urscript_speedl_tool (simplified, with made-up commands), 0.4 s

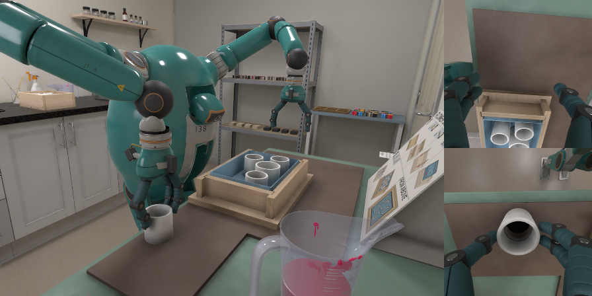R -124 299 516, 0 100 0, 47 0 88, 59, tips 0 -38 145, 12 38 147, -12 38 146. L 259 204 1006, 0 100 0, 88 0 -48, 110, tips 0 64 146, 12 -63 147, -12 -63 147. Base. Camera 1214, 1 28 96, 100 -3 0

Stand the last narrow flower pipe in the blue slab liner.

right: speedl(in_tool([0.000, 0.000, -0.004, 0.00, 0.00, 0.00]), a=5)
right: rq_move(184)
right: set_thumb([0.000, 0.061, -0.022])
right: set_index([0.000, -0.050, -0.013])
right: set_middle([0.000, -0.049, -0.012])
left: speedl(in_tool([0.000, 0.000, 0.000, 0.00, 0.00, 0.00]), a=5)
left: rq_move(32)
left: set_thumb([0.000, 0.000, 0.000])
left: set_index([0.000, 0.000, 0.000])
left: set_middle([0.000, 0.000, 0.000])
set_base([0.000, 0.000, 0.000])
